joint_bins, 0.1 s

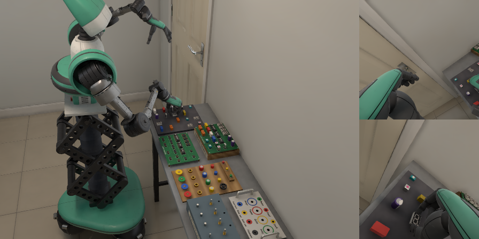R joints 35 16 -66 96 0 -78 66, 449 35 18, 2 1 -100, 100 2 2, 12, tips 15 27 124, 16 64 125, 7 44 66, -10 40 58, -21 40 53. L joints 83 68 -50 134 74 -97 59, 400 201 390, 0 0 -100, -100 0 0, 96, tips 15 12 123, 21 -106 124, 4 -106 125, -13 -107 122, -28 -104 102. Torso joints 300. Base. Camera 30 -1479 1119, 23 77 -59, 96 -27 2

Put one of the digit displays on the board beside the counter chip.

128 128 128 126 128 130 128 0 128 128 128 128 128 128 128 129 127 128 128 128 128 128 127 128 128 128 127 128 128 128 255 128 128 128 128 128 128 128 128 128 128 128 128 128 128 128 128 128 128 128
